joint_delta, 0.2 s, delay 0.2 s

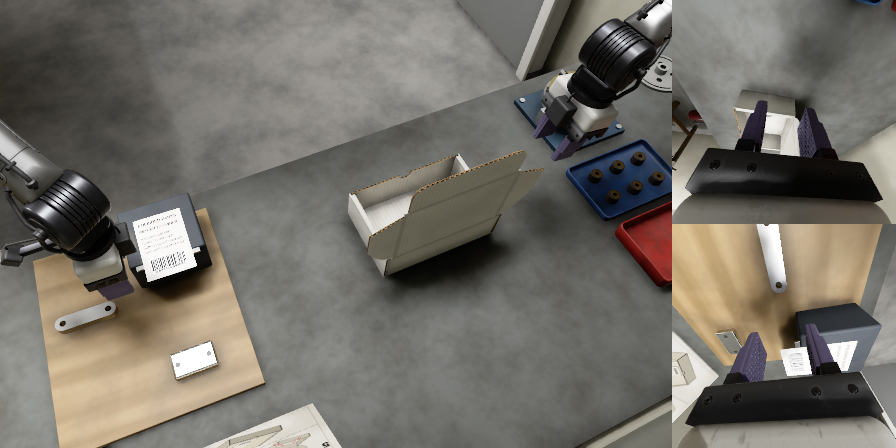R joints 71 94 -117 119 65 -50 -54, 250 -499 119, 0 1 -100, -100 4 0, 50. L joints 80 56 -119 130 62 -57 -10, 334 212 161, 0 -18 -98, 100 -1 0, 40. Torso joints 469. Base. Camera 715 -378 866, -46 24 -85, 43 90 2

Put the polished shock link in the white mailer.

R518490442351605582341500 L501501500499501500498500 B500500500
